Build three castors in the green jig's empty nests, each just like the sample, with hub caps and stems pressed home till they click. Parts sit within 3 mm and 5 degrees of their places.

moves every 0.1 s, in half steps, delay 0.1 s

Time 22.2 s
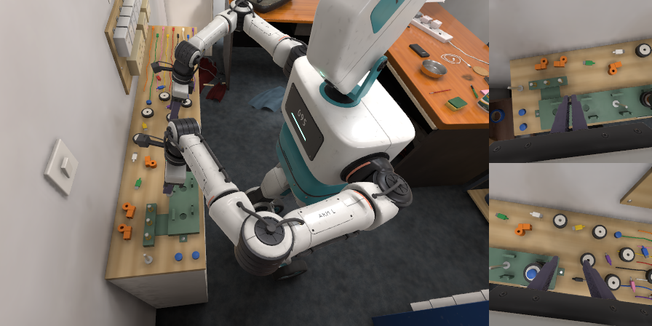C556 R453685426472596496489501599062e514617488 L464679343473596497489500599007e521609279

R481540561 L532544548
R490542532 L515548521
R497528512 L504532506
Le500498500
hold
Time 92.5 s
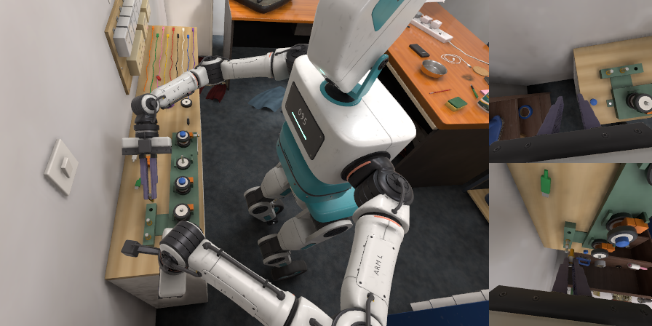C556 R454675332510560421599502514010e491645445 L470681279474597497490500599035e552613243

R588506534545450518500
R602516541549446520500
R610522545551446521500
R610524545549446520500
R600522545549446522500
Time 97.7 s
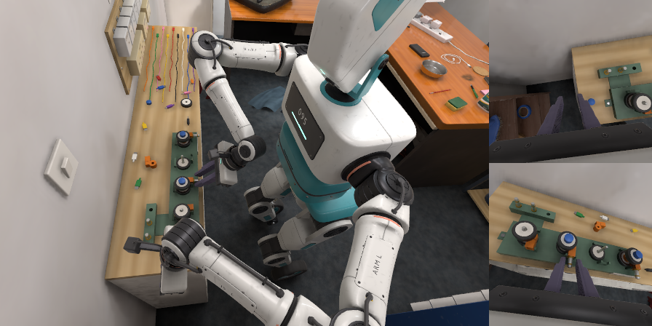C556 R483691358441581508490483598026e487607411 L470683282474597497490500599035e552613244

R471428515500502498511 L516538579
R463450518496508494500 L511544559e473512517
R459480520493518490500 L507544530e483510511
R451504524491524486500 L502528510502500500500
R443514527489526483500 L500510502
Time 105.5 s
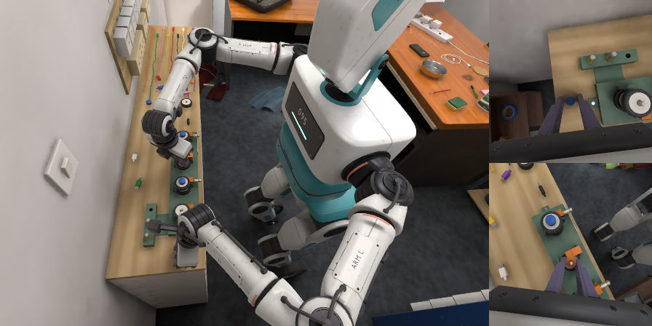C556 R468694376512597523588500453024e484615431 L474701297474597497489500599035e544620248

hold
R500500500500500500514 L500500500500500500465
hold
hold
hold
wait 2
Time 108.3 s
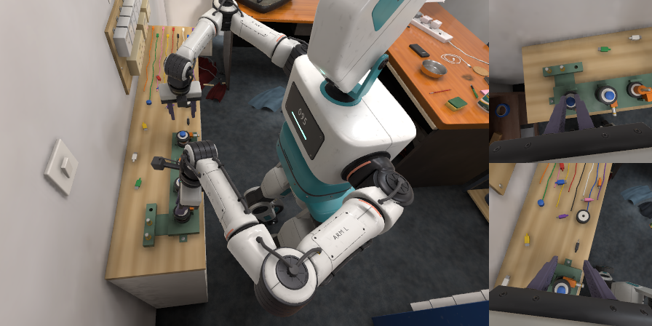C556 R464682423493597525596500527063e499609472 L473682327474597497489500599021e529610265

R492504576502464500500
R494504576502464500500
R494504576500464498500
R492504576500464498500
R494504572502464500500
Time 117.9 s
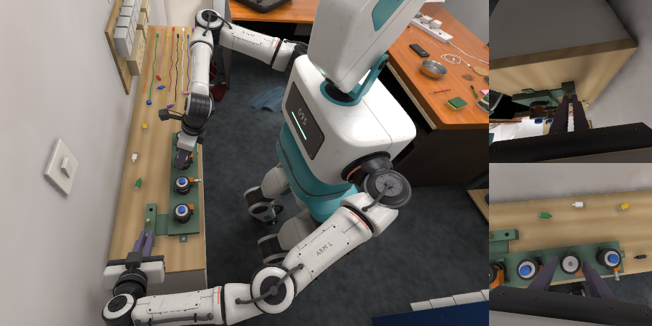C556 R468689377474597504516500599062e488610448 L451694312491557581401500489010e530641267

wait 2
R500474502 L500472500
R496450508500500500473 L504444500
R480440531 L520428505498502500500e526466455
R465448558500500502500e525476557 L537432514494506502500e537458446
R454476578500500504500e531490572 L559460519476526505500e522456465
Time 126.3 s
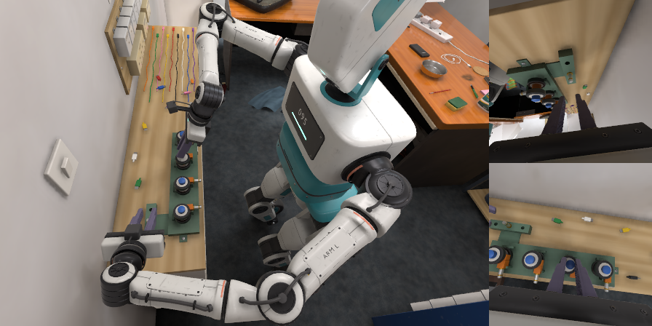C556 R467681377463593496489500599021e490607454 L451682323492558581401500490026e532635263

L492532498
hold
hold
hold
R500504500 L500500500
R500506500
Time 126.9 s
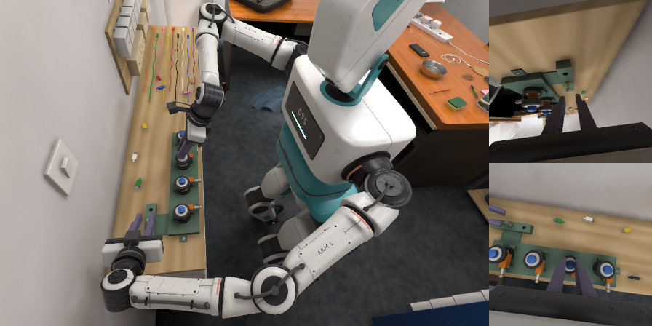C556 R467681377463593496489500599021e490607454 L450687322491557581401500489026e530638266

R500510500
R500514502
R500516502
R500516500
R498518500
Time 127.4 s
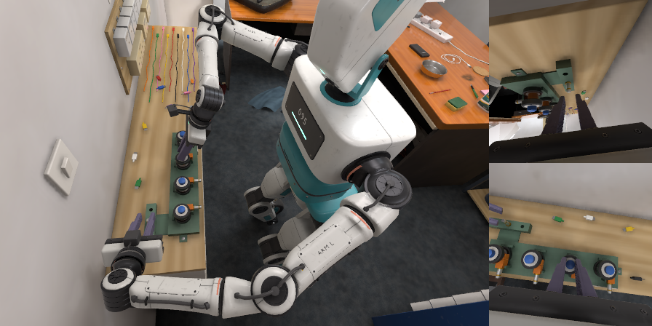C556 R467684377463593496489500599021e490609454 L450687322491558581401500489026e530638266

R498522500
hold
hold
R502512502
R504504502
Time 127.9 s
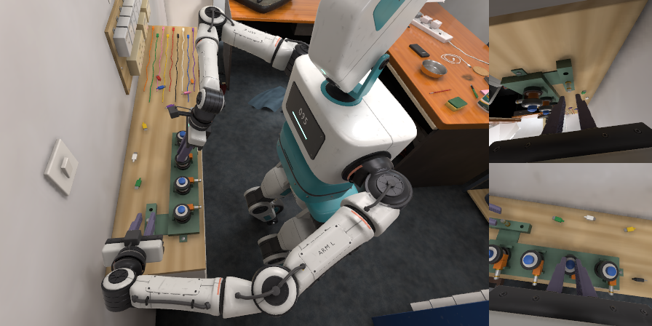C556 R467685377461592495489501599021e489610454 L450687322491558581401500489026e530638266

R502498502
R502492500
R502490500
hold
R500498500
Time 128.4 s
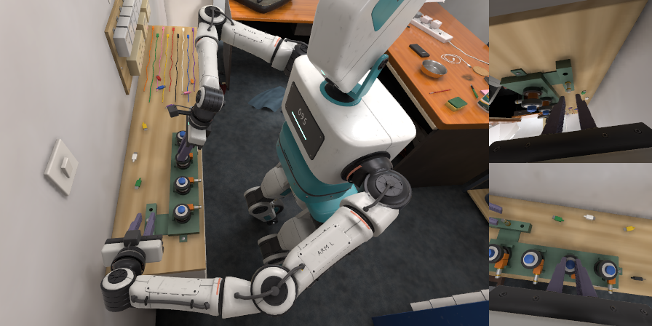C556 R467684377463593496489500599021e490609454 L450687322491558581401500489026e530638266

hold
hold
hold
R500504500 L502510500
R500506500500500500514 L502520502
L500528502500498500500
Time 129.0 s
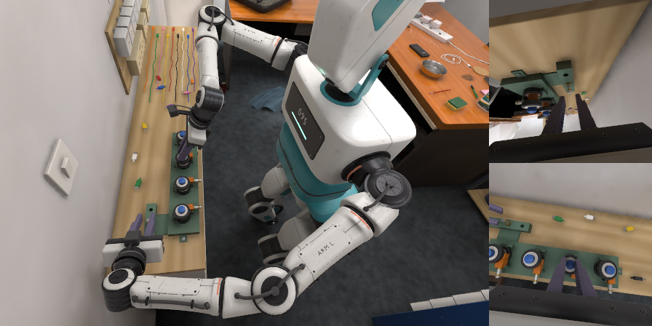C556 R467685377463593496489500599021e490609454 L450688322491558581401500489026e530638266

R500502500 L500530500
L502524500
L500514500
hold
hold
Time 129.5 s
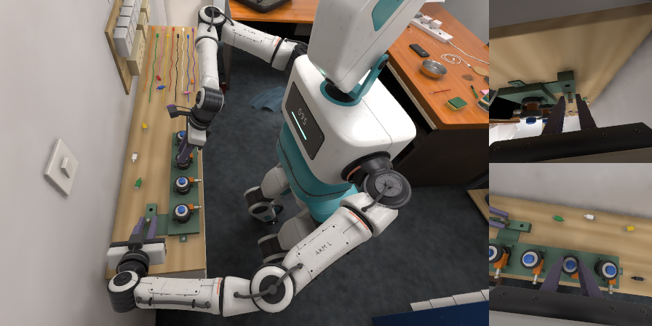C556 R467685377463593496489500599035e490609454 L450694323491558581401500488026e530642268

hold
L500500500500500500474
hold
hold
hold
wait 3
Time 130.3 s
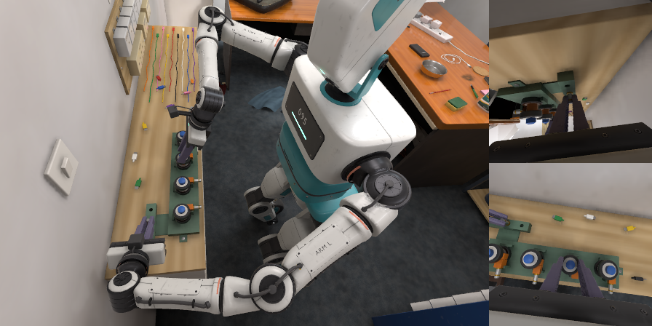C556 R467685377463593496489500599035e490609454 L450694323491557581401500488010e530642268

hold
R500480504e504484500 L500476500
R499462512500500500540 L502446502e503472480
R502456538500500500540 L512416509e514458465
R501462564500500500540 L525404519498502502500e524454455
R500464578500500500540 L545426530486514507500
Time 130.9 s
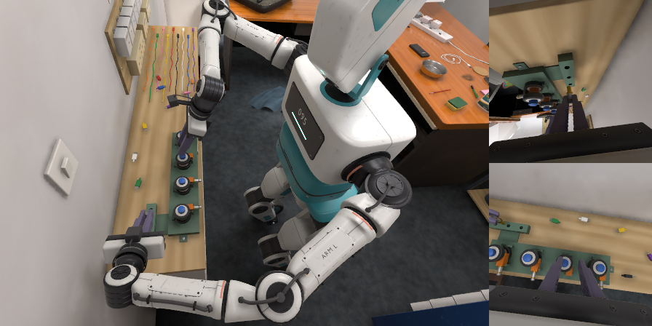C556 R468678383463593496489500599050e492606458 L451681324490558581401500488010e532636263

R500464582502500498540 L562462541471526515500
R498464582502500498540 L580494552461536518500
R500470576500500500529 L593512561455540520500
R501484558 L599520567453540522500e494450502
R498498538 L599522569453540522500e481446519
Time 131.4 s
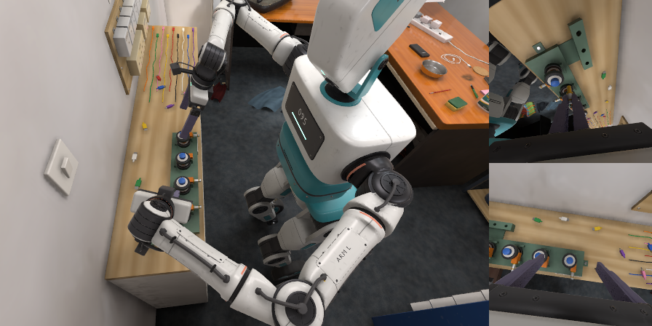C556 R468669404463593495489501599128e506606479 L471675337499581559403485519010e535624257

R499504518 L589524570451544524500e462444546
L576524576451546526500e446444573
L556524579458546538500
L536522582469546551500
L520516583479546557500
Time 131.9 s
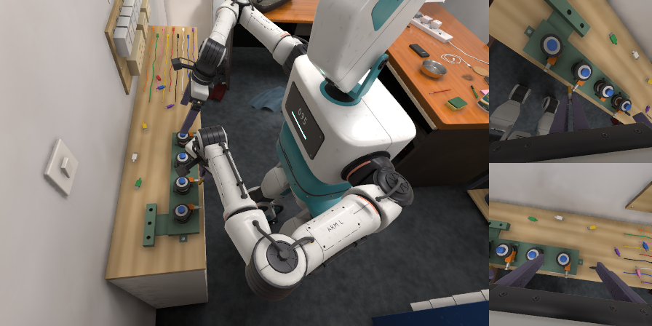C556 R467669407463593495489501599128e510607483 L491682357487597522426476563010e526610270

L508514584481548559500
L498514582481548559500
L492514574481546557500e475488595
L483520561486536545500e482500579
L478530545490526532500
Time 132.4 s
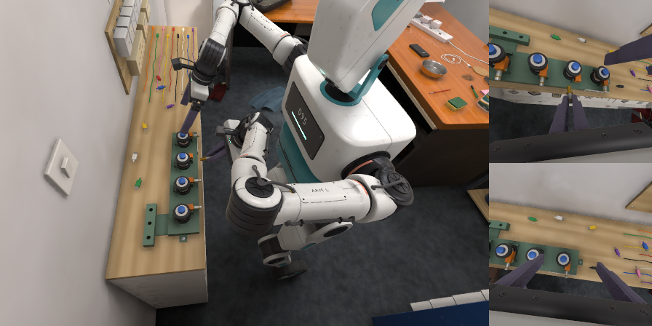C556 R467669407463593496489500599128e509607483 L492686379447582519478464591010e517604294

L473538525495514516500
L472538509
L482524501
L494508500
hold
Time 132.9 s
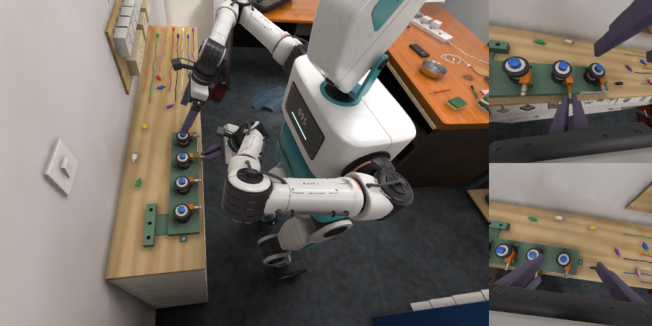C556 R467669407463593496489500599128e509607483 L486694384440577522490466593010e515610302

hold
L498498500500500502500
L494496500
L490498500500498502500
L484498497
L480500497e500494496
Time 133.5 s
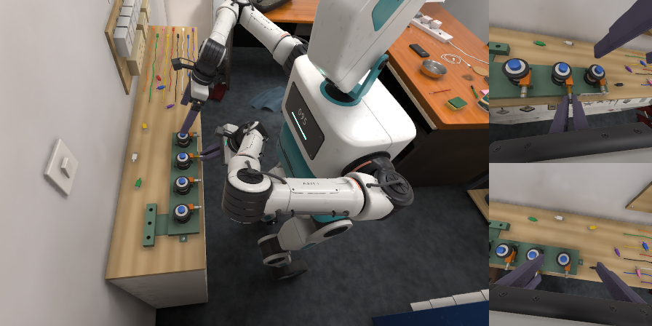C556 R467669407463593496489500599128e509607483 L485694384439576522490466593010e514610302

L474500497e502490498
L474502499e500500494
L474504499e500506496
L474508499e500502502
L468510498e500504502
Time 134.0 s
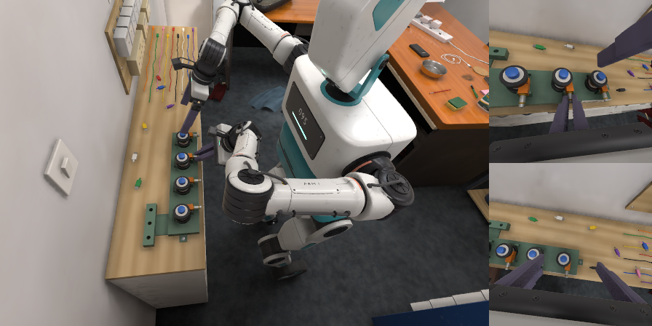C556 R468669407463593496489500599128e509607483 L480694383440577522490465593010e515609302

Le498508498
L478506497
L488502497
L500498498
L510496498
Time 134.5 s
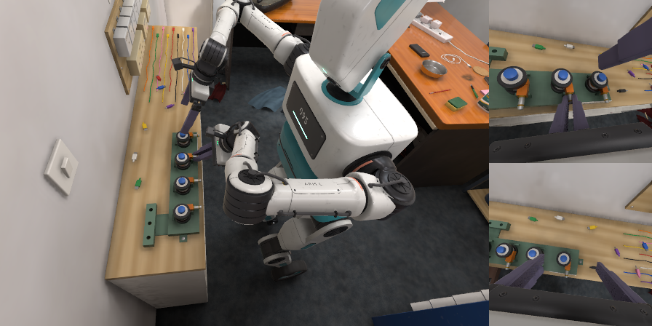C556 R468669407463593496489500599128e509607483 L479695383440577522489465593010e515609301

L516496499
L514496501
hold
L508500500
hold
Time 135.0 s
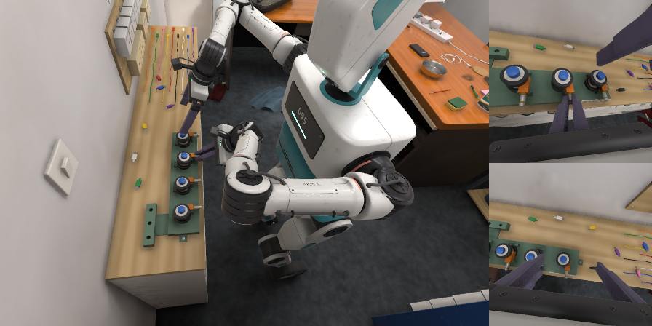C556 R467669407463593496489500599128e509607483 L481694383438576521490465593010e514610302

L506500500
L502500498
L496500498500500498516
Le502492502
L496500498
L500500500
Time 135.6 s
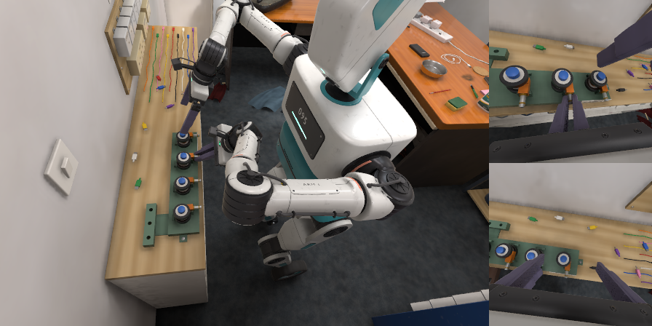C556 R468669407463593496489500599128e509607483 L480694383439576522490465593020e515609301

hold
hold
L500478500500500500540
L500454498500500500540
L503432488500500500540
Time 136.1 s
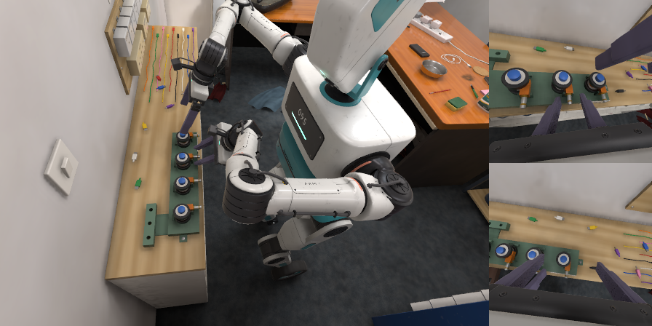C556 R467669407463593496489500599128e509607483 L480691383439576522490465593057e515608301

L505418478500500500540e520440469
L506414466500500500540e526436457
L506422462500500500540e528446451
L506446468500500500540
L505472478500500500540
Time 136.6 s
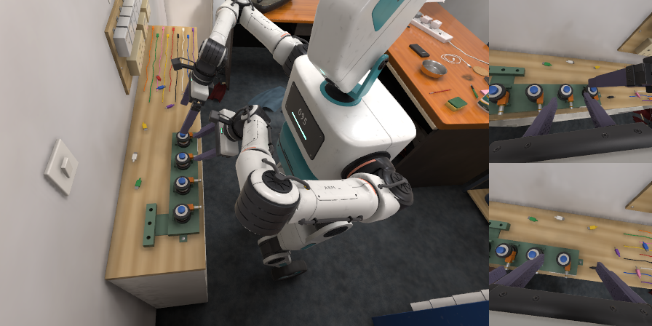C556 R467669407463593495489500599128e509607483 L482670375439576522490465593071e521594291

L500490490498500500540
L500498498498500500524
hold
L500500500
hold
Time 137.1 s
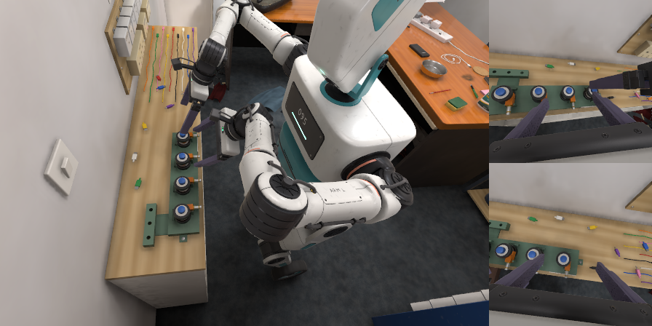C556 R467669407463593496489500599128e509607483 L482668373439576521490466593118e522591288

hold
hold
hold
hold
hold
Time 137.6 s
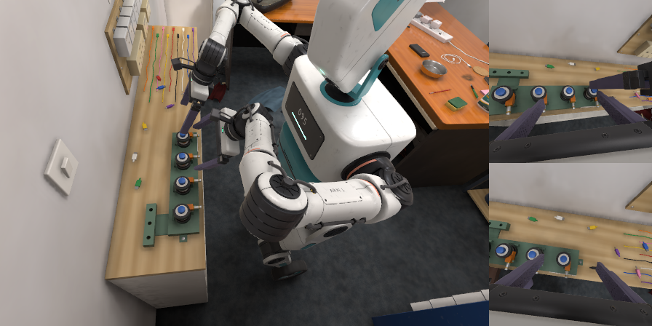C556 R467669407463593496489500599128e509607483 L482668373439576521490466593128e522591288

hold
hold
hold
hold
hold
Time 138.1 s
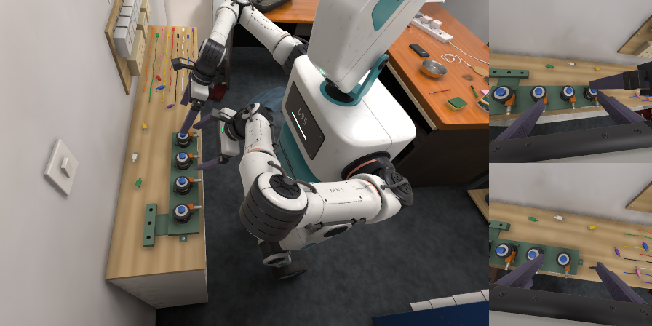C556 R467669407463593496489500599128e509607483 L482668373439576521490466593128e522591288

done
